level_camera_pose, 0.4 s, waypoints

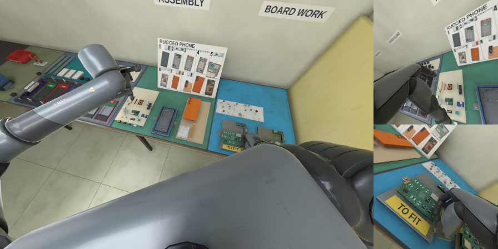R 315 656 232, 0 100 0, 15 0 99, 0, tips 17 39 106, 24 49 107, 6 44 68, -13 40 60. L -253 408 409, 0 100 0, 34 0 -94, 96, tips 17 13 122, 29 -106 123, 6 -107 125, -18 -107 121. Base. Camera 676, 0 88 48, 100 0 0
R579664308500600500515500599000t500500500i500500500m500500500r500500500 L437602352500600500534500406096t500500500i500500500m500500500r500500500 B500500500

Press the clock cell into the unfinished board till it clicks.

R579665308502600500517499599000t501503500i500498499m500501496r500501498 L437602353500600500534500406096
